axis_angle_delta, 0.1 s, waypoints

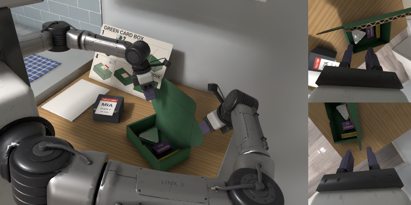R 581 -255 228, 9 50 -86, 99 -17 0, 36. L 563 13 218, 12 -29 -95, -54 -82 18, 36. Base. Camera -54 -564 838, 59 52 -62, 70 -71 7

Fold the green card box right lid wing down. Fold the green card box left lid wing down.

right position: 0.0 0.0 0.0; rotation: -0.89 0.45 -0.08 0.9
left position: 2.0 3.5 2.6; rotation: -0.03 -0.20 -0.98 33.1
base: 0.0 0.0 0.0
